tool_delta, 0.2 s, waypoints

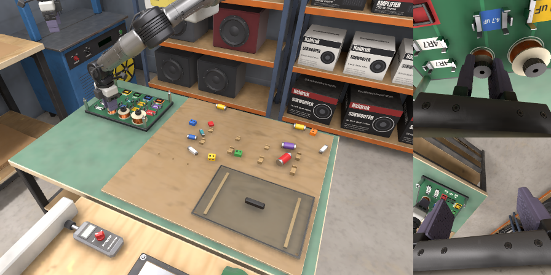R -656 447 1255, 0 100 0, -32 1 95, 94. L -408 695 1005, 0 100 0, 73 0 -69, 24. Base. Camera 744, 0 66 75, 100 0 0

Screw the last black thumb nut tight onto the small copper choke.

R500500500 L500500500500500628476 B500500500
